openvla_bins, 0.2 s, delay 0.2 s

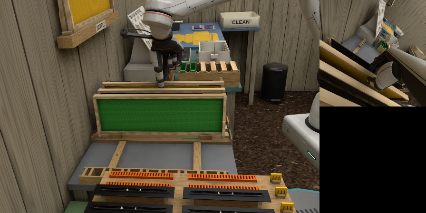R 8 -92 1078, 6 90 43, 12 -43 89, 14, tips 21 45 176, 34 80 178, 9 80 178, -14 60 80, -31 60 72. Base. Camera 537, -5 -91 -42

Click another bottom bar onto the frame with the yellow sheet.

128 129 128 128 128 128 0 128 136 125 127 124 126 128 123 126 128 128 128 128 128 128 128 128 128
